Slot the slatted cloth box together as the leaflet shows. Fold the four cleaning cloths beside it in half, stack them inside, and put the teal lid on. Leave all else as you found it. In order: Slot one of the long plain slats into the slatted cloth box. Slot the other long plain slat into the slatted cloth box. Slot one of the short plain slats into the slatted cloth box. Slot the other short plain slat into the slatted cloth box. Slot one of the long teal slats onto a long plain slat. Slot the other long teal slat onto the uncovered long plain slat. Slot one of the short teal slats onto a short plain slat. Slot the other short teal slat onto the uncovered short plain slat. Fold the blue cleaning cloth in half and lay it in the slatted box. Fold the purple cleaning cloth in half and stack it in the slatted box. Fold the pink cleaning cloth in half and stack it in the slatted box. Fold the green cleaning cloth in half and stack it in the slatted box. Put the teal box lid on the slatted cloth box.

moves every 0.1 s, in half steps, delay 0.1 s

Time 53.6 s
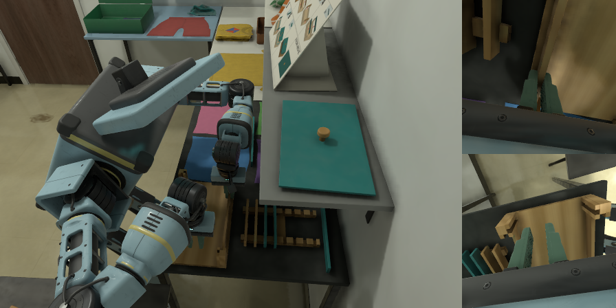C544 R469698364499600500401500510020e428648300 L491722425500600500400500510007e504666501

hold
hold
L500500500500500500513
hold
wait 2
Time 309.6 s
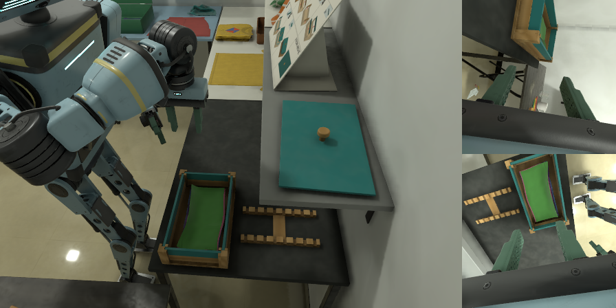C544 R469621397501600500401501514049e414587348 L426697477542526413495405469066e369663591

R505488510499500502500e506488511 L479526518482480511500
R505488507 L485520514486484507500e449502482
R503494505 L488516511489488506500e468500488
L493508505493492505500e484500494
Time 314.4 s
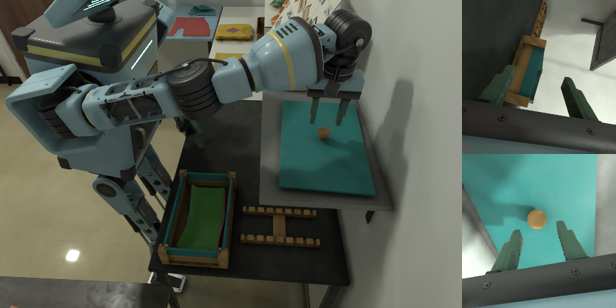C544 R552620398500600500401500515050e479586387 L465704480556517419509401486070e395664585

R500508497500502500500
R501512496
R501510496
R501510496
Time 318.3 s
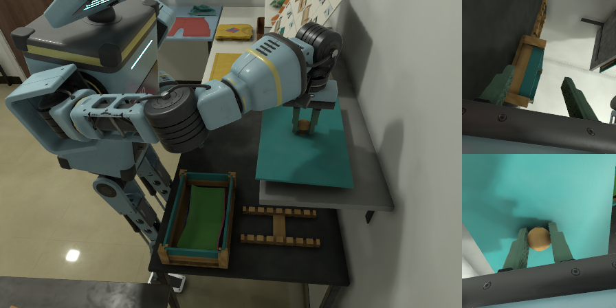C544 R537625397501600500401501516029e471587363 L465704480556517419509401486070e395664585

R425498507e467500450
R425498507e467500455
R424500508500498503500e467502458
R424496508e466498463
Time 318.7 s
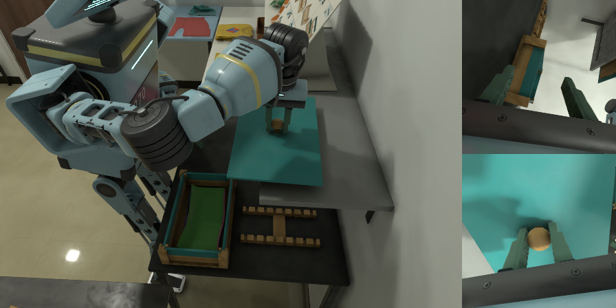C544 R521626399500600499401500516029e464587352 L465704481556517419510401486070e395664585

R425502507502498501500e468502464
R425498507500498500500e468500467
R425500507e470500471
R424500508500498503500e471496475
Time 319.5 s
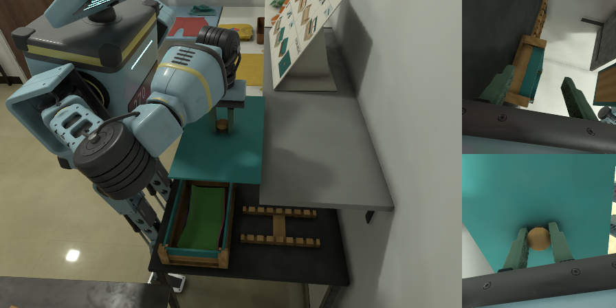C544 R488627402500600500401500512029e450588338 L465704481556517419509401486070e395664585

R455552503
R463560503
R472564502500498500500
R480570501e495526490
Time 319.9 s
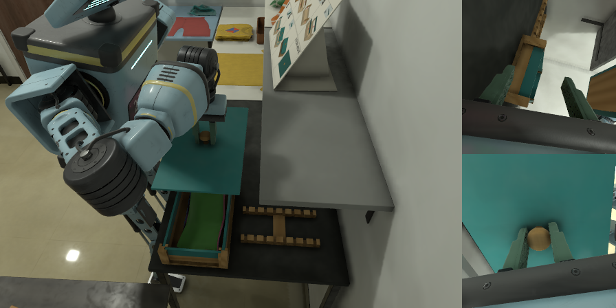C544 R478638403500600500401500512029e446593334 L465704481556517419509401486070e395664585

R486572501e498528493
R489570501e500532494
R489570501e500534497
R487570502e500534497
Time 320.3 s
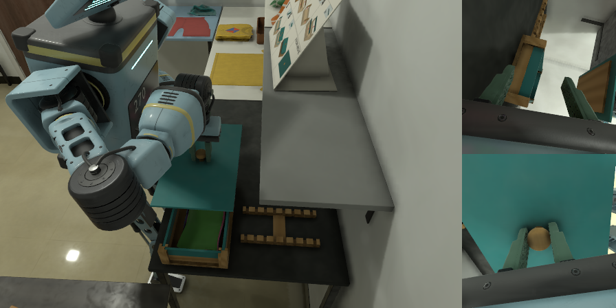C544 R474654403500600500401500511029e446600333 L465704481556517419509401486070e395664585

R487570499e500534497
R489564501e500532497
R490554502502498501500e501528498
R494538500e500520500
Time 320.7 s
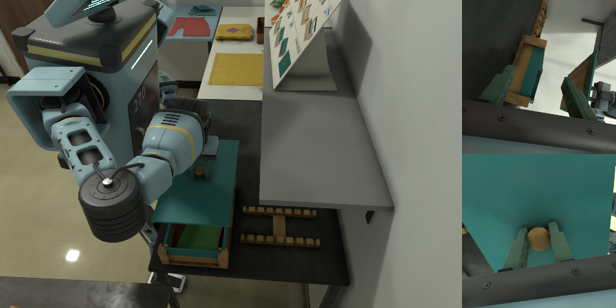C544 R472670403500600500401500511029e446608332 L465704481556517419510401486070e395664585

R496528499e500514500
R497510500
hold
hold
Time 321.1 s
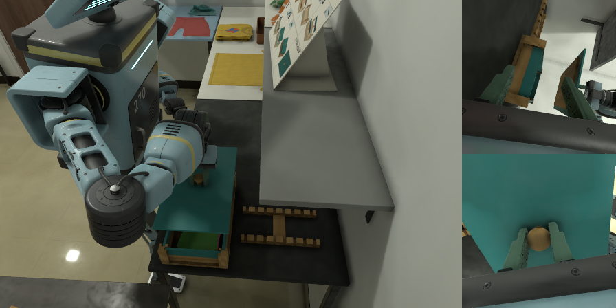C544 R471677403499600500401499510029e446611332 L465704480556517419509401486070e395664585

hold
R500504500
R500512500
R500522500
R499528502
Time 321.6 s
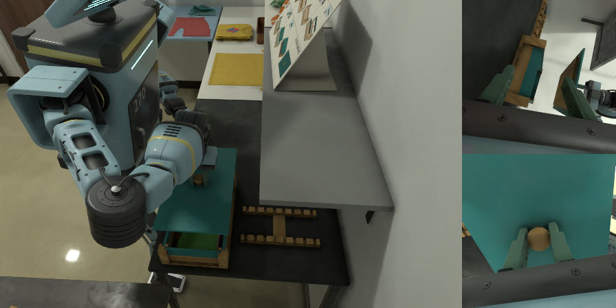C544 R470679403500600500401500510029e446612332 L465704481556517419509401486070e395664585

R497534500
R497538500
R496542502
R497542500500502500500
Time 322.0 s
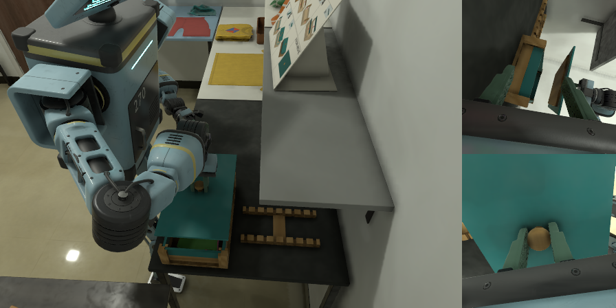C544 R470687403499600500401499510029e446616333 L465704481556517419509401486070e395664585

R497540500
R496538502
R499536502
R499532502
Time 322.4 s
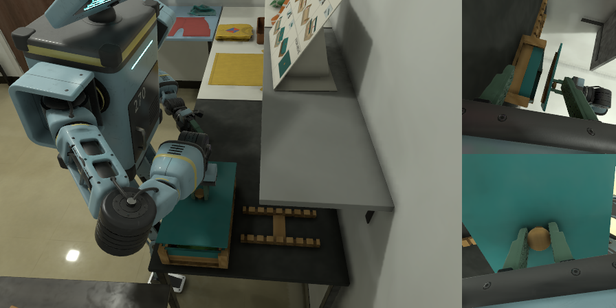C544 R469696403499600500401499511029e447621334 L465704481556517419509401486070e395664585

R497522500
R498514499
R500506500
hold
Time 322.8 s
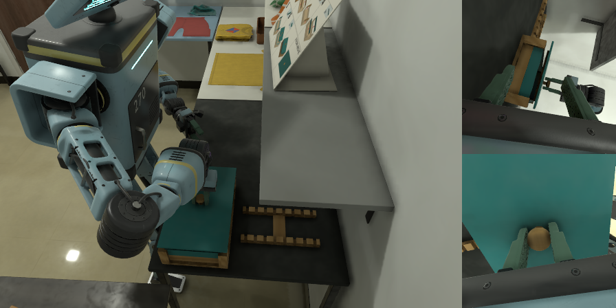C544 R469702403499600500401500511029e447625334 L465704481556517419509401486070e395664585

hold
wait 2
R498500499
R497500500501500498500
R497500500e498494499
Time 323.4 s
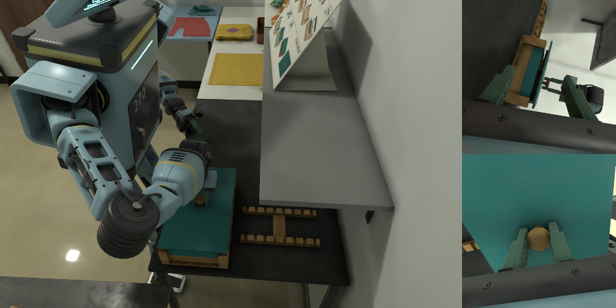C544 R469703403500600500401500511029e447625334 L465704481556517419509401486070e395664585

R498500499
hold
R500502500
R500502500
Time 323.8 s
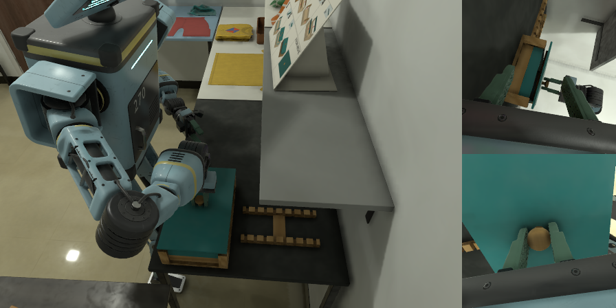C544 R469703403500600500401500511029e446624334 L465704481556517419510401486070e395664585

R499502502
R499502502
R500502500
R500502500
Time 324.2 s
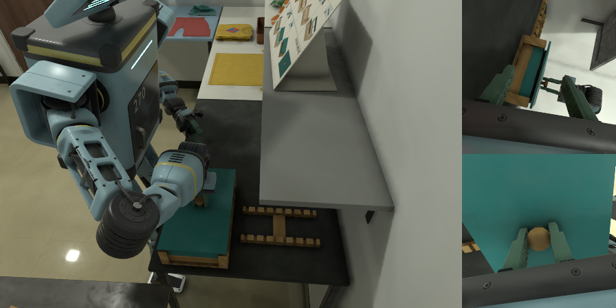C544 R468704403500600500401500511029e447625334 L465704481556517419509401486070e395664585

R500502500
R500504500
hold
R500504500
R500506500
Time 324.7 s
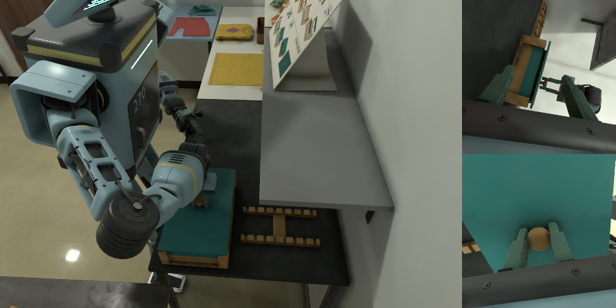C544 R469705403500600500401500511029e446625334 L465704481556517419509401486070e395664585

R500498500
hold
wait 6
R498498499
hold
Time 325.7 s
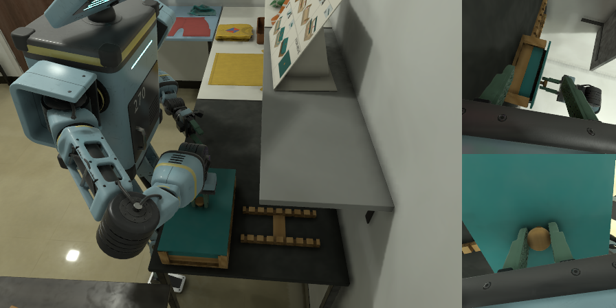C544 R469705403500600500401500511029e446625334 L465704481556517419509401486070e395664585

hold
R501498498
hold
R500500500
hold
R498500499
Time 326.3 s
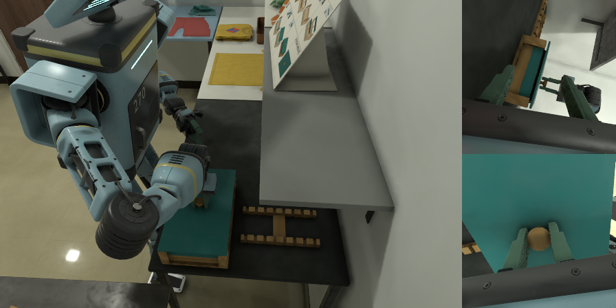C544 R469705403500600500401500511029e446625334 L465704481556517419509401486070e395664585

R500500500
R500502500
hold
R500500500
R500500500
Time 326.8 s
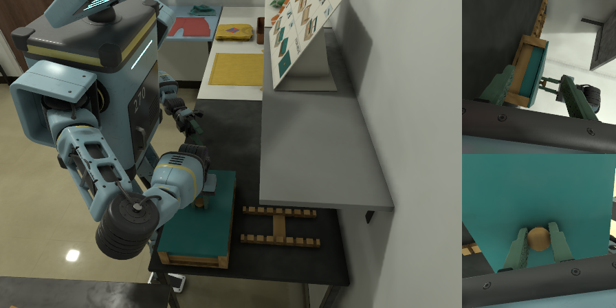C544 R468706403500600500401500511029e446626334 L465704481556517419509401486070e395664585

R500502500
hold
R500504500
hold
R500498500
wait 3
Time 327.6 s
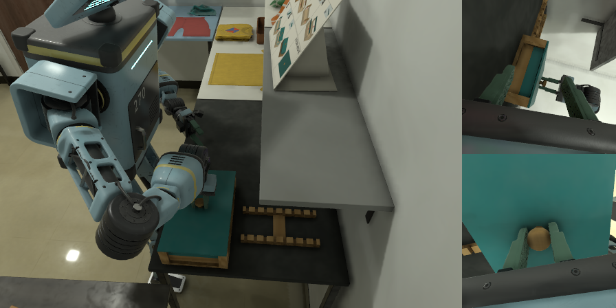C544 R468706403500600500401500511029e446626334 L465704481556517419510401486070e395664585

hold
hold
R500500500
R500502500
R500506500
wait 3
R500504500
hold
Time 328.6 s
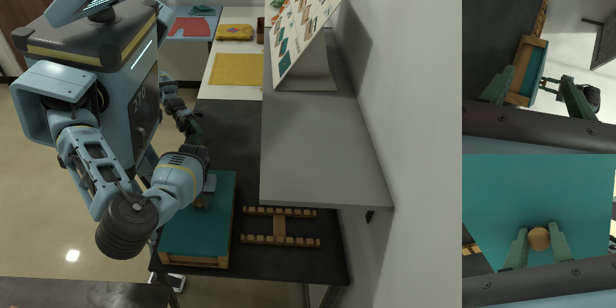C544 R468706403500600500401500511029e446626334 L465704481556517419510401486070e395664585

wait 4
R500502500
R500502500500500500511
hold
R500500500
hold
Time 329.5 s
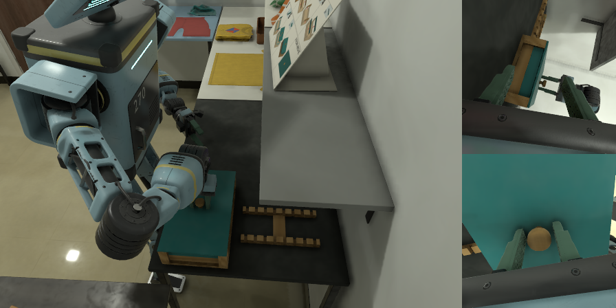C544 R469706403500600500401500511040e446626334 L465704481556517419509401486070e395664585

R500500500500500500510
hold
hold
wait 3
R500494500
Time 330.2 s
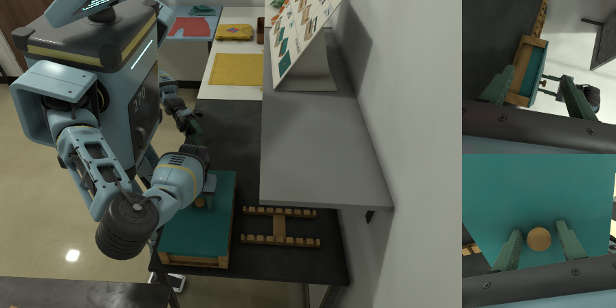C544 R468706403500600500401500511050e446626334 L465704481556517419509401486070e395664585

R500488500
R500480500
R500472500
R500466500
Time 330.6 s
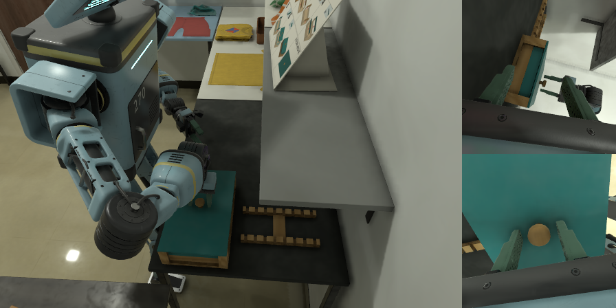C544 R468702403500600500401500511050e446625334 L465704481556517419509401486070e395664585

R500464497
R500462494
R499460486500502500500
R499458467500506500500
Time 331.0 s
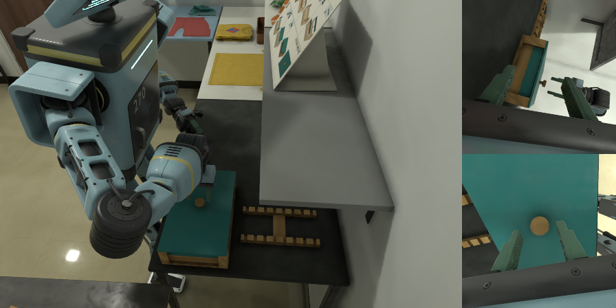C544 R469694402500600500401500511050e445621332 L465704481556517419509401486070e395664585

R501456448500508500500
R500458439499510502500
R500458439499510502500
R500456439500510500500
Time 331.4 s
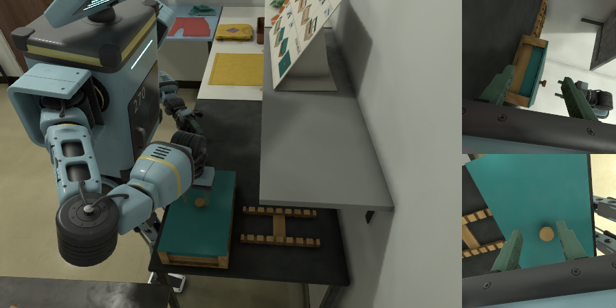C544 R468683389500600500402500519050e431614324 L465704480556517419509401486070e395664585

R500456439500510500500
R500456439500510500500
R500458439500510500500
R500462445500510500500
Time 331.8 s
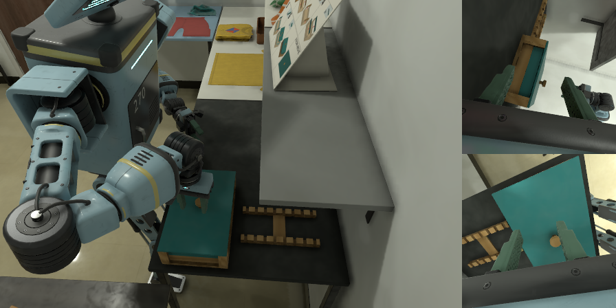C544 R468675377500600501403500525050e420611321 L465704481556517419509401486070e395664585

R501466453497508500500
R501474466497506500500
R500482476500504500500
R501492487
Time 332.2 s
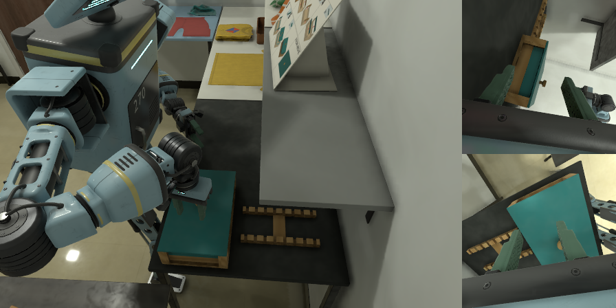C544 R468668368500600500405500531050e410609319 L465704481556517419509401486070e395664585

hold
hold
R500500500
hold
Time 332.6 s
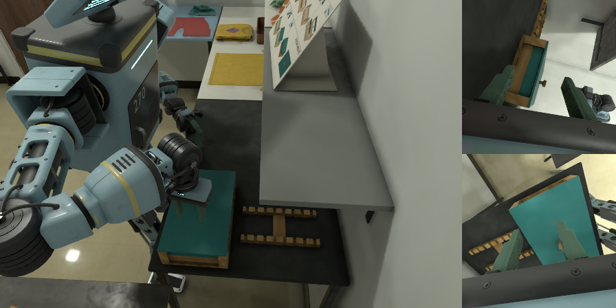C544 R468667367500600500405500531050e409609319 L465704481556517419509401486070e395664585

hold
hold
hold
hold
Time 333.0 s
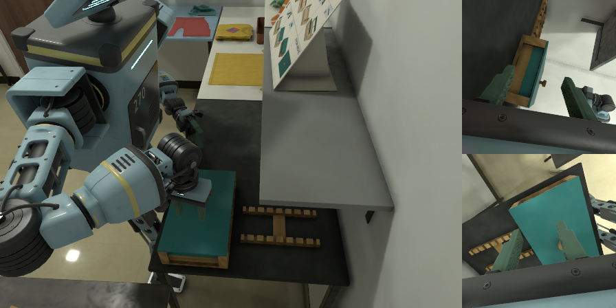C544 R468667367500600500405500531050e409609319 L465704481556517419509401486070e395664585

done
